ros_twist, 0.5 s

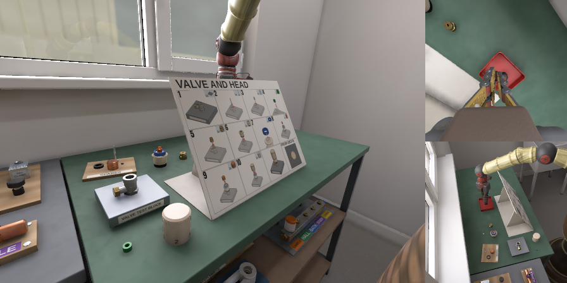R 523 -626 880, 0 0 -100, 37 -93 0, 3. Base. Camera 241 48 1046, 42 -85 -31, -89 -45 4

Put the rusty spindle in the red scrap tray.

twist: {linear: {x: -0.008, y: 0.001, z: -0.075}, angular: {x: 0.00, y: 0.00, z: 0.00}}
gripper: {position: 0.000}
cmd_vel: {linear: {x: 0.000, y: 0.000}, angular: {z: 0.000}}
